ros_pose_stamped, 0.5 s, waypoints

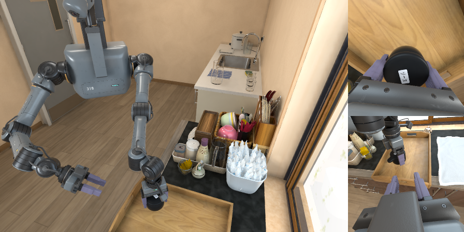R 618 -76 189, 36 81 -47, 92 -38 6, 39. L 667 135 72, 0 0 -100, 0 -100 0, 82. Base. Camera 1220 24 877, -79 28 -54, 33 95 1
right_pose: {position: {x: 0.6182, y: -0.0756, z: 0.1886}, orientation: {x: -0.703, y: -0.489, z: -0.442, w: 0.267}}
right_gripper: {position: 0.0393}
left_pose: {position: {x: 0.6668, y: 0.1346, z: 0.0722}, orientation: {x: -1.000, y: 0.000, z: 0.002, w: 0.001}}
left_gripper: {position: 0.0823}
base: {forward: 0.0000, left: 0.0000, turn_left: 0.000}

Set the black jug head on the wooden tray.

right_pose: {position: {x: 0.6186, y: -0.0754, z: 0.1891}, orientation: {x: -0.704, y: -0.488, z: -0.444, w: 0.265}}
left_pose: {position: {x: 0.6605, y: 0.1325, z: 0.0254}, orientation: {x: -1.000, y: 0.003, z: -0.001, w: 0.000}}
left_gripper: {position: 0.0729}
base: {forward: 0.0000, left: 0.0001, turn_left: 0.001}
